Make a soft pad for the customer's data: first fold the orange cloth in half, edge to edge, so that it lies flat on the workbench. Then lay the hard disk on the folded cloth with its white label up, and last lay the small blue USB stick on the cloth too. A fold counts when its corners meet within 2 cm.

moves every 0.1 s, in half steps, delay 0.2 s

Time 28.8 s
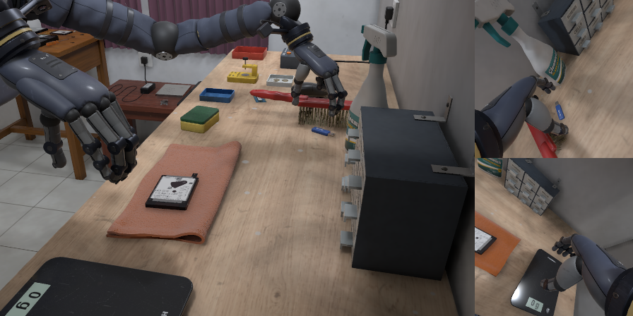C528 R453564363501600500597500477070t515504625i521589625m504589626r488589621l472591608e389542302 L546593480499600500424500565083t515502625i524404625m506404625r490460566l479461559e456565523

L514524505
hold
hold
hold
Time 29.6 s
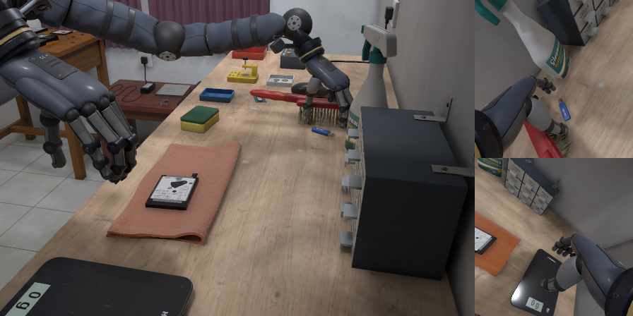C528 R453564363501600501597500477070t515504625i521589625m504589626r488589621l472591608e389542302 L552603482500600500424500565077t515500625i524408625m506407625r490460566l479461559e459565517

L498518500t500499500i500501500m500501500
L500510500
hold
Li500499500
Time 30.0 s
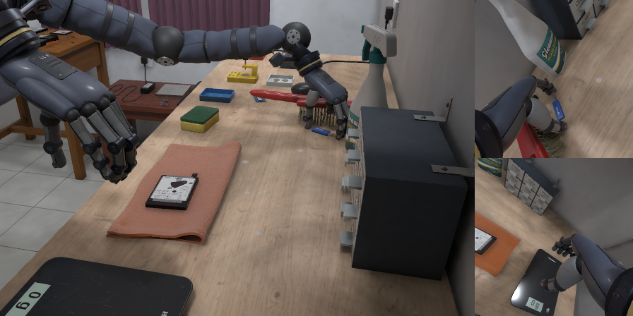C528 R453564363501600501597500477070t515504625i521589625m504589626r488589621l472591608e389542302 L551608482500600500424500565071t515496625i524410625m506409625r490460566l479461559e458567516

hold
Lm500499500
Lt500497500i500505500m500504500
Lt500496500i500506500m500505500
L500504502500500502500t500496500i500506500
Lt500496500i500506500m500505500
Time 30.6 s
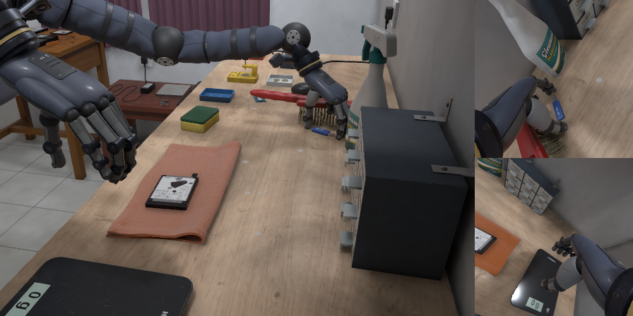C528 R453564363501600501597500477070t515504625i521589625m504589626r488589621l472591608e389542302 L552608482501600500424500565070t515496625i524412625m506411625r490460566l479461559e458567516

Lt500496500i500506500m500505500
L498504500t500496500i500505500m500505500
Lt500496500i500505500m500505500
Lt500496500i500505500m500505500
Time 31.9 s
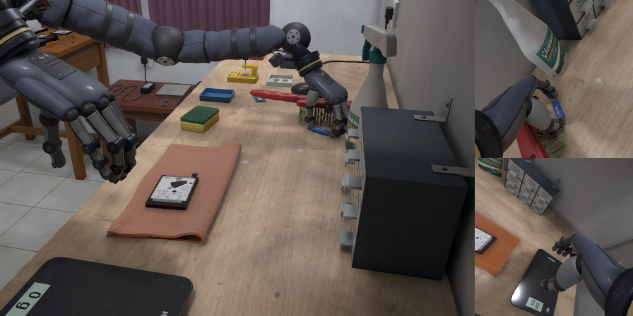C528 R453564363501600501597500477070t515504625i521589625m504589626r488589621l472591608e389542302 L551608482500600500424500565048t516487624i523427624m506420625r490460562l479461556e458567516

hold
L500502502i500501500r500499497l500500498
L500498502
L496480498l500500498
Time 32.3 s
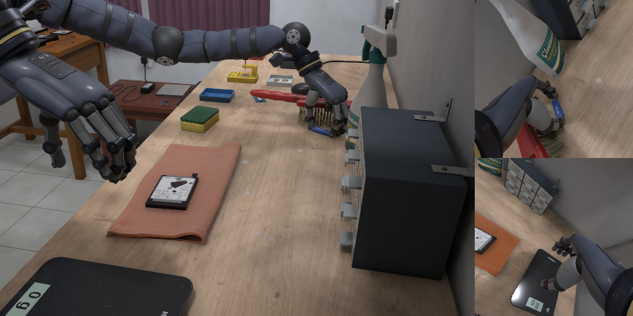C528 R453564363501600501597500477070t515504625i521589625m504589626r488589621l472591608e389542302 L551608482500600500424500565047t516487624i524429625m506420625r490460559l479460554e458567516

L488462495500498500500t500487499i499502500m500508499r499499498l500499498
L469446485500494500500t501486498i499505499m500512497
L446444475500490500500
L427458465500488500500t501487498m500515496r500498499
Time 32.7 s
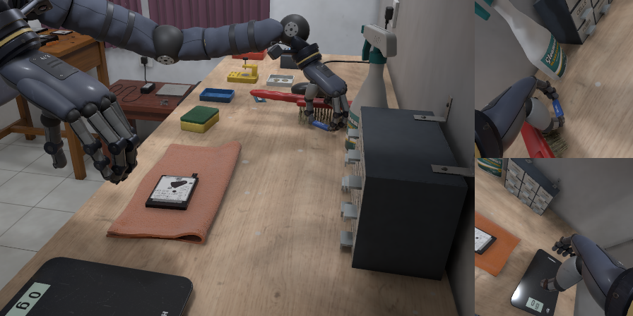C528 R453565363500600501597500477070t515504625i521589625m504589626r488589621l472591608e389542302 L548600481500600500423500564043t515484624i523430625m506420626r490458556l478459551e456567520

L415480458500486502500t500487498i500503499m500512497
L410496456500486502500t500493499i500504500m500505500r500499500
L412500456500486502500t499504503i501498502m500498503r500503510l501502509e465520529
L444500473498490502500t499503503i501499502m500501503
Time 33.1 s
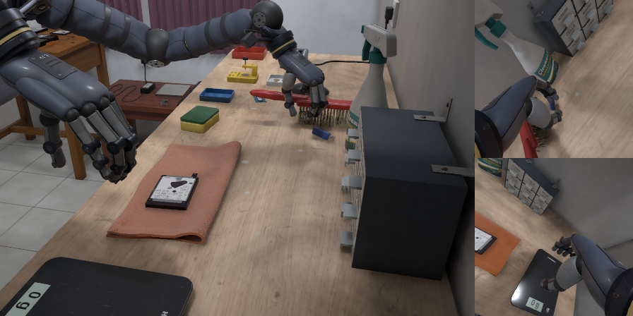C528 R453564363500600501597500477070t515504625i521589625m504589626r488589621l472591608e389542302 L533595473500600500418500557021t516470622i523435624m506434623r490457556l478459551e451570526

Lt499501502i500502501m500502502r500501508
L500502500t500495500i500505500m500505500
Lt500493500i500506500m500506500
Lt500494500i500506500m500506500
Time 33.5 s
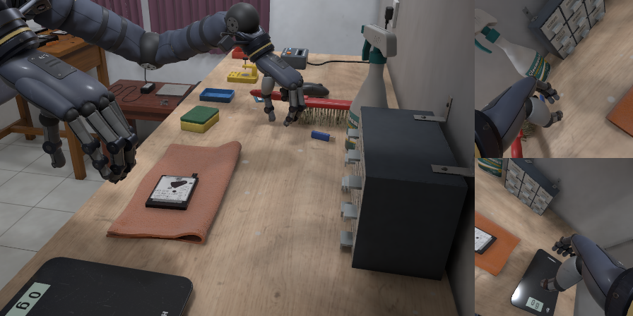C528 R453564363501600501597500477070t515504625i521589625m504589626r488589621l472591608e389542302 L523595469500600500414500552021t515472625i524436626m506436626r490460566l479461560e446573530

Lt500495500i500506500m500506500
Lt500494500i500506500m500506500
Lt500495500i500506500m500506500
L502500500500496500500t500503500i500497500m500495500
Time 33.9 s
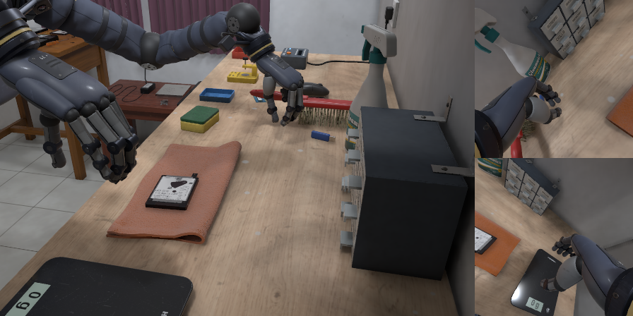C528 R453564363501600501597500477070t515504625i521589625m504589626r488589621l472591608e389542302 L524595469500600500414500552006t515465625i524443626m506443626r490460566l479461560e446573530

L512502503500482500500t500514499i500485499m500485499
L524504506500466500500t500522500i500480500m500477500
L537506509500452500500t500518500i500481500m500482500
L545506510500446500500
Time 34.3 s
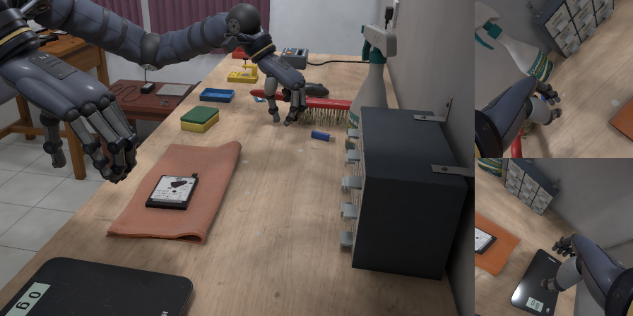C528 R453564363501600501597500477070t515504625i521589625m504589626r488589621l472591608e389542302 L525595469500600499410500544019t515470624i524437625m507436625r490460566l479461560e446574529

L547506510502440500500
L549506510502438498500
L549506510502436498500
L547506510502436500500
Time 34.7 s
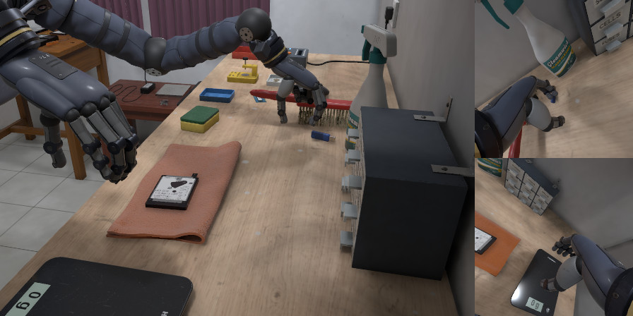C528 R453564363501600500597500477070t515504625i521589625m504589626r488589621l472591608e389542302 L535597471499600499400499503047t515484625i524422626m507422626r490460566l479461560e450575521

L543506510500438500500
L537506509502442498500
L530504507502450498500
L522502504502458498500
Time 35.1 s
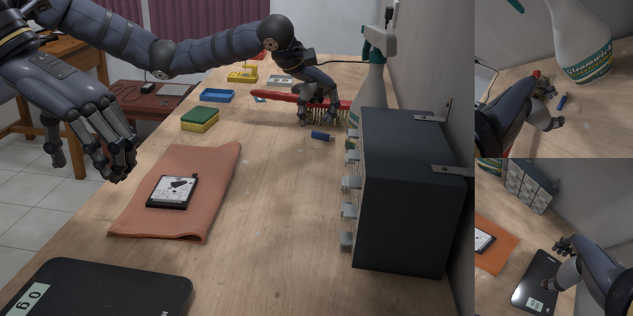C528 R453564363501600500597500477070t515504625i521589625m504589626r488589621l472591608e389542302 L546598474500600500412499453048t515485625i524422626m507422626r490460566l479461560e458572505

L512500503502474500500
hold
hold
hold
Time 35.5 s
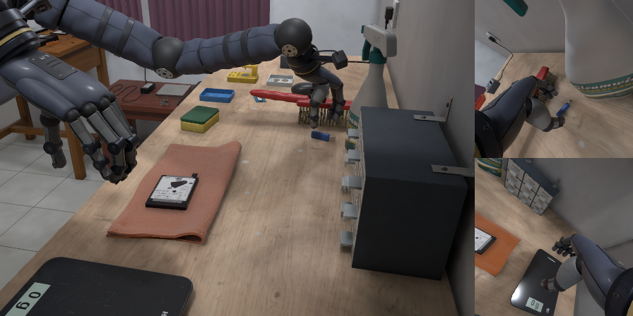C528 R453564363501600501597500477070t515504625i521589625m504589626r488589621l472591608e389542302 L549598475500600500424500436048t515485625i524422626m507422626r490460566l479461560e461569498

L498526502t500494500i500506500m500506500
L496548504498502498500
L496546504t500497500i500501500m500501500
L500530504t500493499i500503499m500503499r500500499l500500499
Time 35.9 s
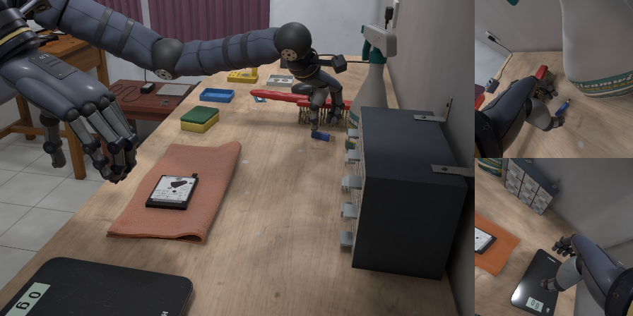C528 R453564363501600501597500477070t515504625i521589625m504589626r488589621l472591608e389542302 L549602475500600500423500436042t515482625i524425626m507425626r490460566l479461560e461570498

L500518500t500499500i500501500m500501500r500501500
L500510498
hold
L498506500l500500501
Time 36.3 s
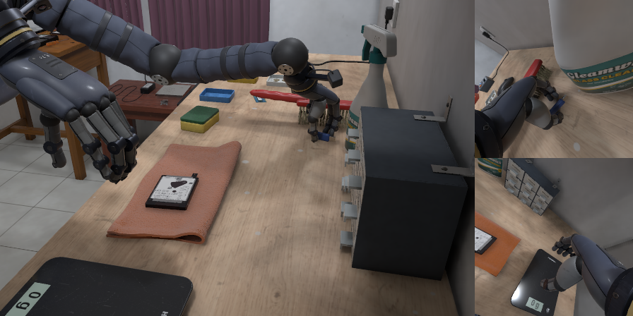C528 R453564363501600501597500477070t515504625i521589625m504589626r488589621l472591608e389542302 L549608475501600500423500436034t515477624i524428626m507428625r490460566l479461559e459573499

Lt500503500r500499500
hold
Lt500498500i500505500m500505500
Lt500497500i500506500
Lt500496500i500506500m500505500
Lt500496500i500506500m500505500
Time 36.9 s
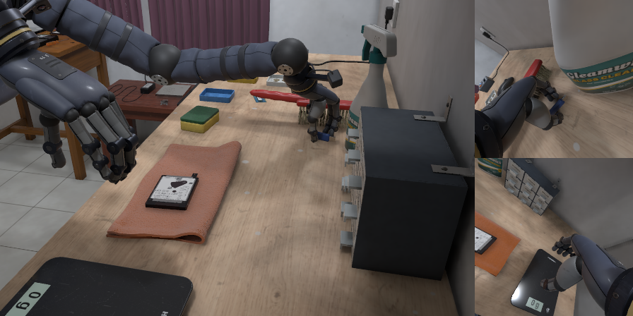C528 R453564363501600501597500477070t515504625i521589625m504589626r488589621l472591608e389542302 L549608475501600500423501436032t515477624i524430626m507430625r490460566l479461560e459573499

Lt500496500i500506500m500505500
Lt500495500i500507500m500505500
Lt500495500i500507500m500505500
L500506500t500495500i500508499m500505500
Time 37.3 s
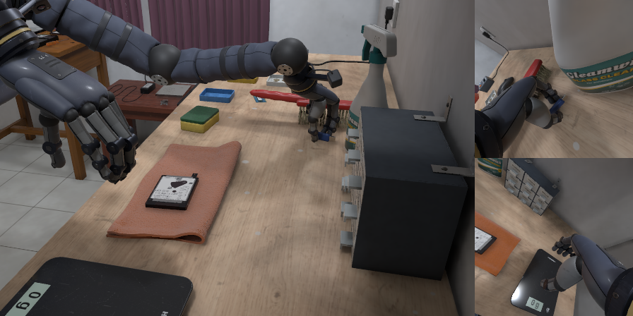C528 R453564363501600501597500477070t515504625i521589625m504589626r488589621l472591608e389542302 L548608475501600499423500436022t515474624i524437626m507436625r490460566l479461560e459574499

Lt500495500i499509499m500506500
Lt500495500i499508499m500506500
Lt500495500m500506500
Lt501499500i500501500
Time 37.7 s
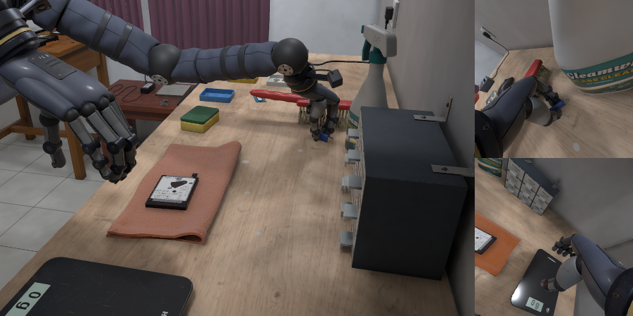C528 R453564363501600501597500477070t515504625i521589625m504589626r488589621l472591608e389542302 L549608475501600500423501436009t515468624i524446626m507443626r490460566l479461560e459573499

Lt501493498i499504499m499503498r500500499l500500499
Lt502486495i498507497m499505496r500500497l500500497
Lt502481493i498509496m499506496l501500497
Lr500500497
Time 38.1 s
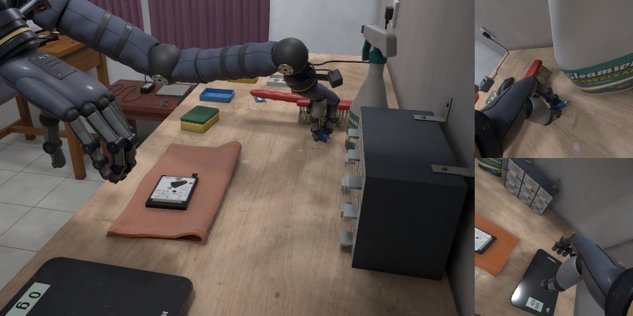C528 R453564363501600501597500477070t515504625i521589625m504589626r488589621l472591608e389542302 L549608475501600499423500436005t515468625i524448626m506446625r490460566l479461559e459573499

Lm500507497r500500497l501499498
Li497509497r500500497l500500498
Lr500500497l500500498
Lm499508496r500500497l500500498
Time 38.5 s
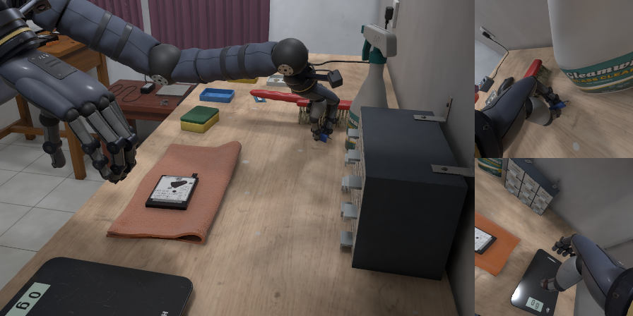C528 R453564363501600501597500477070t515504625i521589625m504589626r488589621l472591608e389542302 L549608475501600499423500436004t514466624i524449625m506446625r490460562l479460556e459573499

L500502502
L498496502r500499497l500499498
L494478501e505490508
L486458497
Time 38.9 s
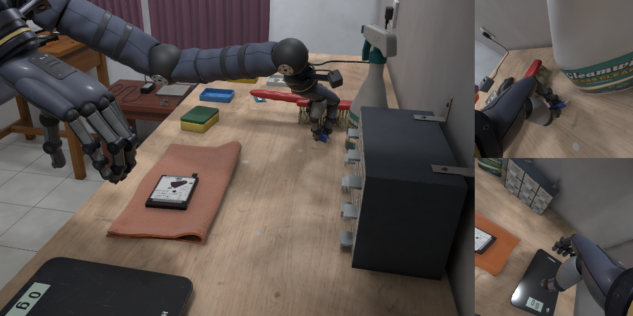C528 R453564363501600501597500477070t515504625i521589625m504589626r488589621l472591608e389542302 L549608475501600500423500436004t514466624i523448626m506446625r490460559l479460554e459573499

L467444485500508498500r499499499l500499499
L444444475502518496500
L422460471503522494500
L409482464501526492500t503483495i498510496r500498499l500500499
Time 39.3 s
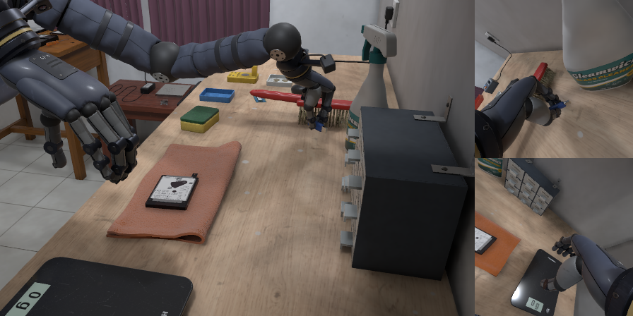C528 R453564363500600501597500477070t515504625i521589625m504589626r488589621l472591608e389542302 L541597472503600500419502441004t514466624i523448626m506446625r490458556l478458552e457574503

L403496461503530492500
L401500461503530492500e462530543
L401500461503532492500
L399502459503534494500
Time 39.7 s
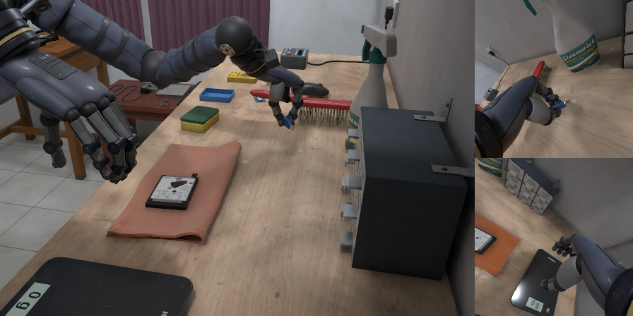C528 R453564363500600501597500477070t515504625i521589625m504589626r488589621l472591608e389542302 L524595465509600501410508457004t514466624i524448626m506446625r490457556l478458551e451580510

L399502459503534492500
L401500461503534492500
L401502461503534492500
L403506461503532492500e472512522
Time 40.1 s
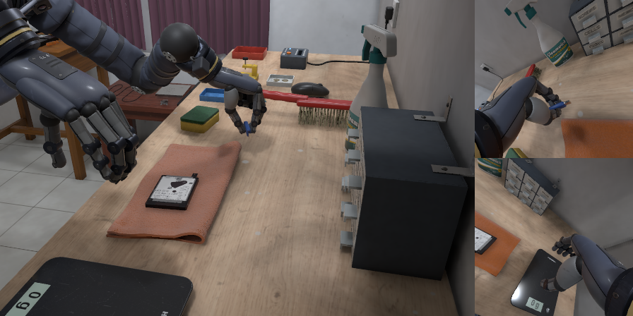C528 R453564363500600501597500477070t515504625i521589625m504589626r488589621l472591608e389542302 L500595455517599500403517484004t514466624i524448626m506446625r490457556l478458551e441586519

L415518466501530492500e472510524
L432528472501528494500e469510527
L453538482503526494500
L473540490503522494500
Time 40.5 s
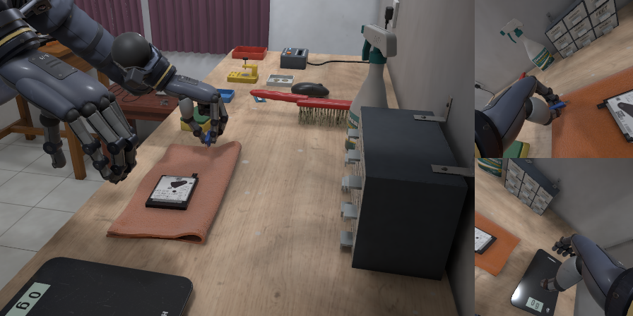C528 R453564363500600501597500477070t515504625i521589625m504589626r488589621l472591608e389542302 L482598447523597497403523506004t514466624i524448626m506446625r490457556l478458551e434589524

L486534495500514496500
L492522497500508500500
L496512500
Lt502481494m499509496
